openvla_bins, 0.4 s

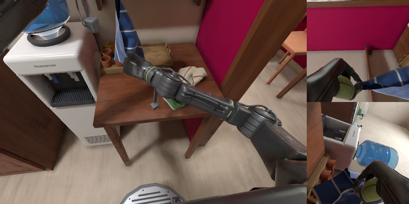R -80 -162 576, -12 -58 80, -97 -10 -22, 0, tips 12 41 123, 17 52 125, 7 45 65, -10 42 58, -22 41 52. L -106 -329 436, -11 -32 94, -91 42 4, 0, tips 14 -43 122, 17 -53 124, 7 -45 63, -10 -43 56, -22 -42 51. Base. Head -8 52. Camera 534, 0 -61 -79

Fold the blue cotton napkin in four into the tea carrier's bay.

130 130 127 130 127 128 26 127 118 129 126 138 129 127 128 133 128 127 133 128 129 131 128 127 127 129 128 128 1 128 128 128 128 128 128 128 128 128 128 128 128 128 128 128 128 128 128 128 128
